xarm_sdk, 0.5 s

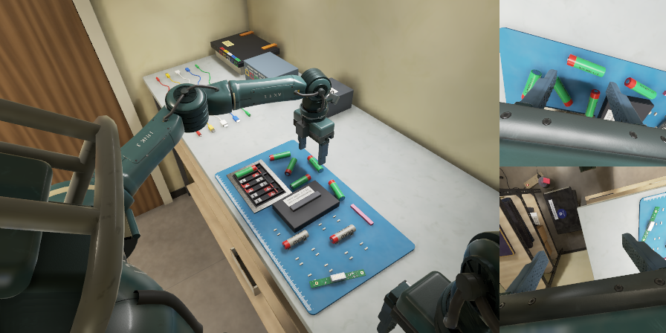R 362 -205 239, 0 0 -100, 0 100 0, 110. L 610 314 63, -1 -1 -100, 3 -100 1, 74. Base. Camera 190 -206 634, 29 68 -68, 87 -48 -10
right.set_servo_cartesian([362.5, -205.4, 239.3, -180.0, 0.0, 180.0])
right.set_gripper_position(850)
left.set_servo_cartesian([609.6, 314.1, 62.9, 179.6, 0.4, 1.8])
left.set_gripper_position(572)
base.move(0.0, 0.0, 0.0)

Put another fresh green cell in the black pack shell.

right.set_servo_cartesian([362.4, -205.2, 239.3, -180.0, 0.0, 180.0])
left.set_servo_cartesian([626.3, 307.2, 54.2, 179.5, 0.3, -6.8])
base.move(-0.2, 0.0, 0.0)
